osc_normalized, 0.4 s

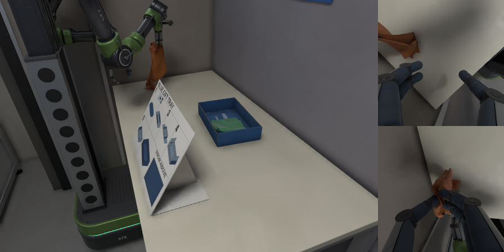R 418 213 290, 3 35 -94, -9 -93 -35, 0, tips 0 -11 146, 12 5 147, -12 5 148. L 189 205 112, 37 4 -93, -78 -52 -34, 66, tips 0 42 146, 12 -41 146, -12 -41 147. Base. Camera 156 -1223 625, 24 81 -53, 95 -30 -4

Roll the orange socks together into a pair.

[0.029, -0.037, -0.051, -0.006, -0.005, 0.000, 1.00, 0.000, 0.000, 0.000, 0.000, 0.000, 0.000, 0.000, 0.000, 0.000, 0.000, 0.000, 0.000, 0.000, 0.000, 0.000, -0.06, 0.000, 0.000, 0.000, 0.000, 0.000, 0.000, 0.000, 0.000, 0.000, 0.000, 0.000, 0.000]
